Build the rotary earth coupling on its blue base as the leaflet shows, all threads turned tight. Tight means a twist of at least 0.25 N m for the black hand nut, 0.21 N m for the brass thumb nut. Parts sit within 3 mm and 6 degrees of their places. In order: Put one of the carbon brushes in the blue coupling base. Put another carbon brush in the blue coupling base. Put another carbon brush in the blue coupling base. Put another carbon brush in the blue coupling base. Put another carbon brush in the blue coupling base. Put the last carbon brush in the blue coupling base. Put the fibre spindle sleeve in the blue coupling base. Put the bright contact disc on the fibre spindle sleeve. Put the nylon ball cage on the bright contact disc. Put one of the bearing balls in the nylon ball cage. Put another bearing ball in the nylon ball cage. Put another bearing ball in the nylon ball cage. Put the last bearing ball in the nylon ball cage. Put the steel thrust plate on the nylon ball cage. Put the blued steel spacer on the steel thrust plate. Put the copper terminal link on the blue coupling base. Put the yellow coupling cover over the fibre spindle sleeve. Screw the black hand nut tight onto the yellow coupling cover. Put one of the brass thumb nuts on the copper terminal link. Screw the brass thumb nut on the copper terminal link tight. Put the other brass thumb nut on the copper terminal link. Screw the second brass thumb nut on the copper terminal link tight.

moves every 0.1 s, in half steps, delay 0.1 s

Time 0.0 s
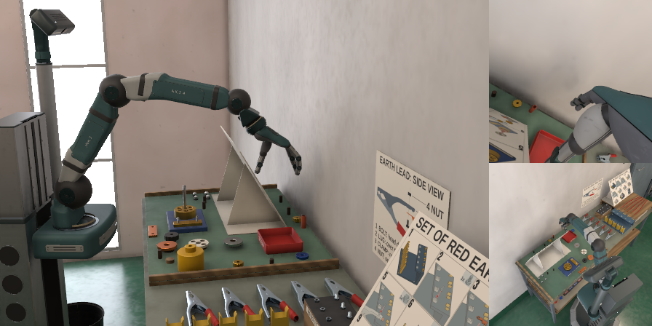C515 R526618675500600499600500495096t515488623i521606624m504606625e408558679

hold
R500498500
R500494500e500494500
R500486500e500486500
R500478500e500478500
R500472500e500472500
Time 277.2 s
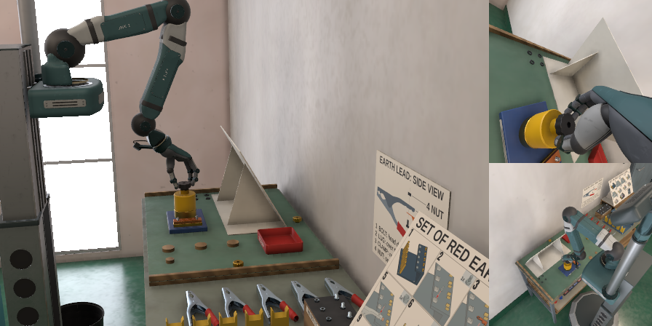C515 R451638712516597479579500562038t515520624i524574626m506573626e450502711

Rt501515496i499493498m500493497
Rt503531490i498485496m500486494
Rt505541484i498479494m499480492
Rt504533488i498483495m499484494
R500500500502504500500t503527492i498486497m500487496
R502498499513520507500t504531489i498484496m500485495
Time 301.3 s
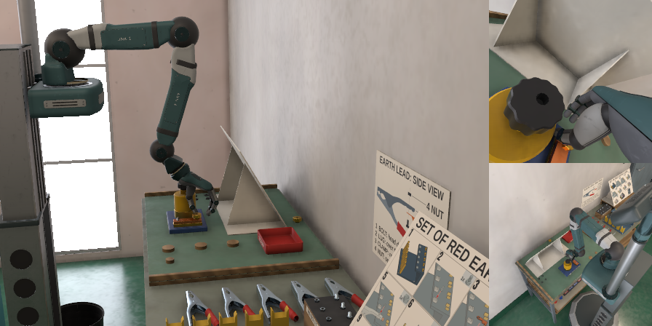C515 R466657697500600500600500510022t522532623i523569625m506569625e457518692

R455500475500506500500t495493501
R482500455500514500500t495490501
R497502444500518502500t497493501
R504502443500518502500t498496501m498487498
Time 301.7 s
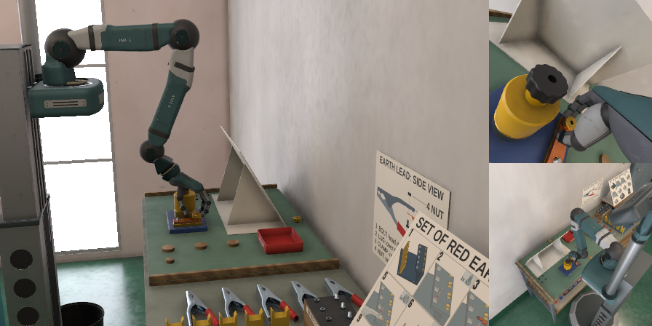C515 R459657693501600500600499505034t516527624i525573626m507579627e457520690

R530502462i498492500m499489498
R554500490i498489499m500497499
R544500523500494500500i500495500m500501500
R516500543500488500500i500499500
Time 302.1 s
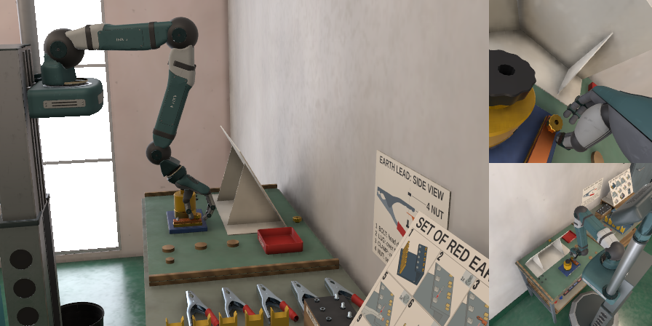C515 R466657688500600500600500499028t515524625i523568625m506566625e457519683

R501500554500484500500i500501500m500502501
R492500551500484498500t511506500i500502500
R469500534500490498500t512511499
R447500506t507511498
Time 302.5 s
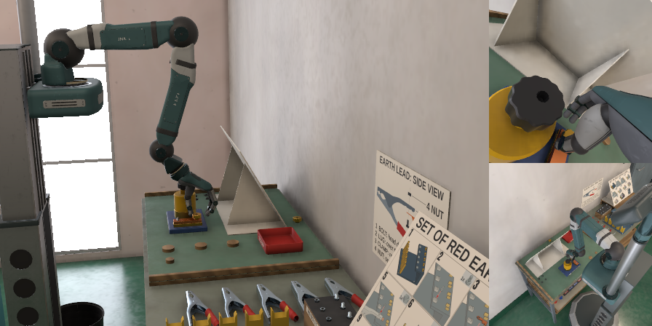C515 R465657697500600500600500510032t514521625i524569625m506569626e457518692

R457500475502506500500t501502500
R482500455500514500500t498499501
R495502443500518502500t497498501m499493498
R503502445500518502500m499488497
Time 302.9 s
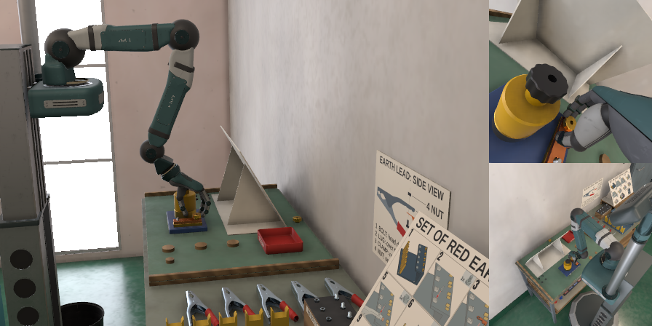C515 R460657693501600500600499505035t517525625i525573626m507578628e457520690

R529502464i498492499m500490497
R552500490500502500500i498489498m500498499
R544500521500494500500i499495499m500501500
R516500543500488500500i500499500m500502501
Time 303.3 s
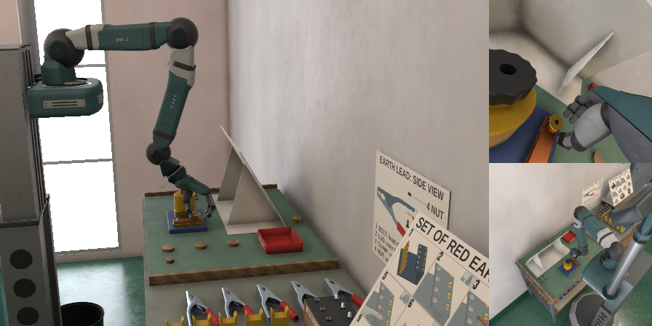C515 R466657688500600500600500499028t515524625i524568625m506567624e457519684

R501498554500484500500i500501501
R492500551500484498500t511505500
R469500534500490498500t514510499i500501500
R447500506500498500500t509511499
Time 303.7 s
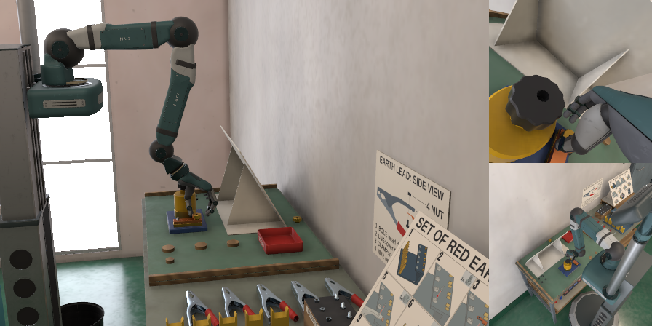C515 R465657697500600500599500510033t514521625i524568626m506569625e457518692

R457500475502508500500t501502500
R482500455500514500500t498499500
R495502443500518502500t496498500
R504502441500518502500m497488497
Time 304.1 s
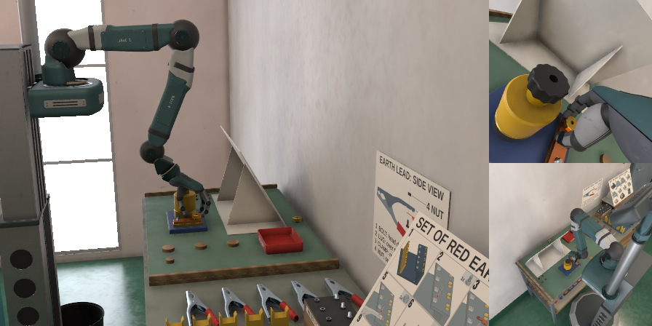C515 R459657693501600500600499505035t517525624i525571626m508579628e457520690

R531502458m498487496
R553500486i497489498m500496498
R544498523500494500500i499495499m500501500
R516500545500486500500i500499500m501503501
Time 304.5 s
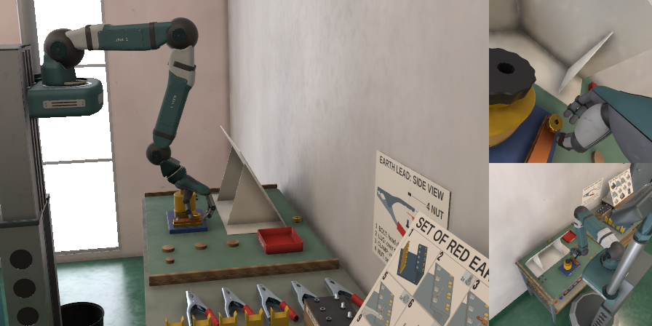C515 R466657687500600500600500499028t515525624i523568625m506566624e457519683

R499500553500484498500t504501500
R494500550500486498500t513503501i501501501m500501501
R483498537500490500500t518508501i500501500
R477500511500498500500t513512499
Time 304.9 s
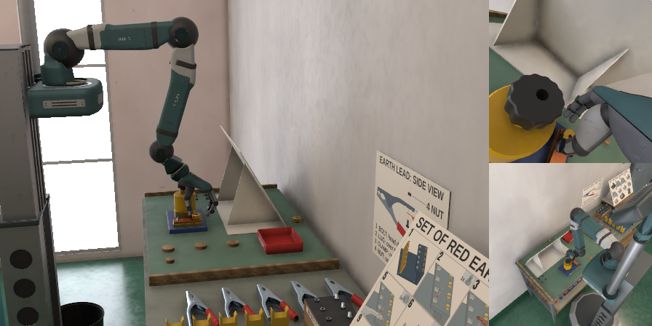C515 R466657697500600500600500510035t513519625i524569626m506569625e457519692

R481500475502508500500t503504500
R492500457500514500500t499500500
R499500469t496498500
hold
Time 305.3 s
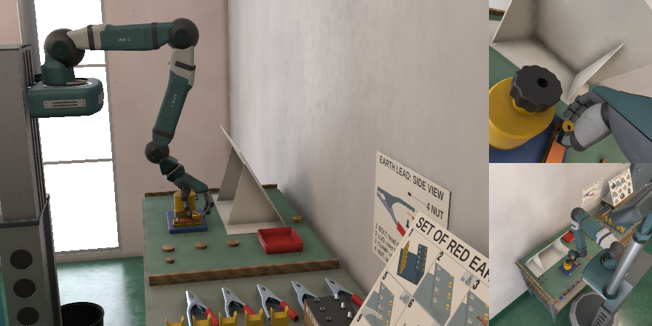C515 R463657693500600500600500505028t518526624i523569625m506569625e457519690

Rt498499500
hold
hold
R499500504
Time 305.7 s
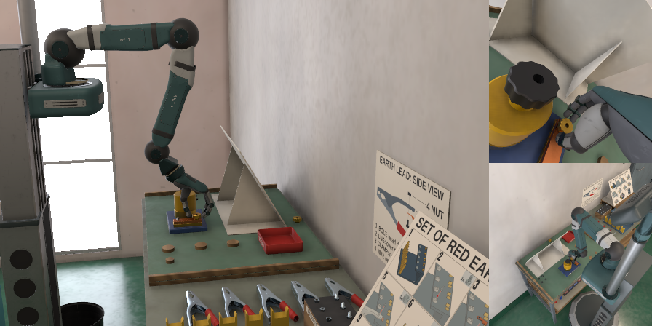C515 R463657692500600500600500505030t515524624i523569625m506569625e457519688

R499500522500494500500
R495498538500488500500
R482498531500490500500
R471500509
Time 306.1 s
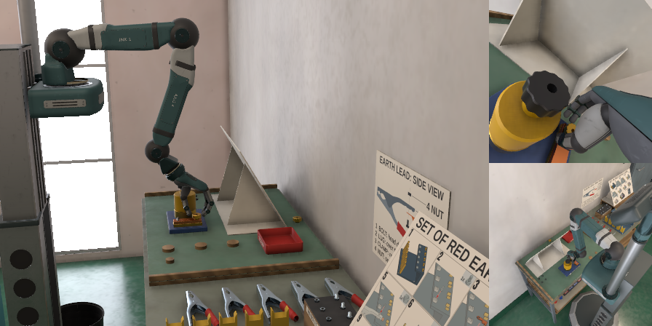C515 R462657697500600500600500510030t515524624i523569625m506569625e457519692

R476500480500506500500
R492500457500514500500
R497502444500518500500m499493498
R502502441500520500500m498487497
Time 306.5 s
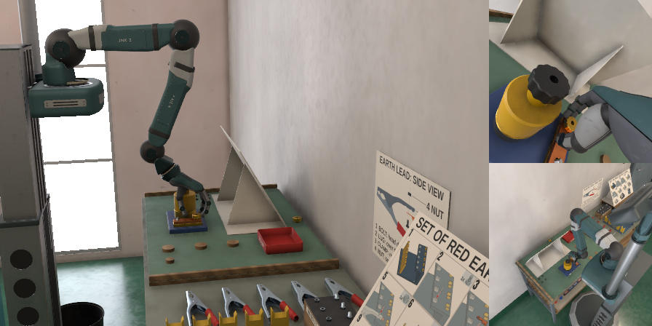C515 R459657693500600500600500505036t515524624i525571625m508579627e457520690

R527500457m499487496
R551500484500504502500i498489499m500496499
R545500517500494500500m500501500
R519500542500488500500i500499500m500503501
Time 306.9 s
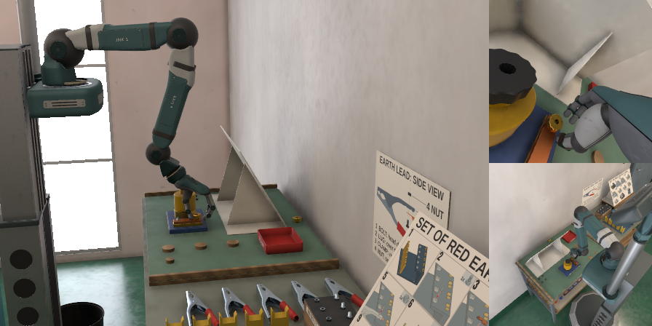C515 R466657687500600500600500499028t515524624i524568625m506566624e457519683

R502498552500484500500i500501500
R494500552500484500500t511504501
R468498538500490498500t517508501
R448500512t513513499
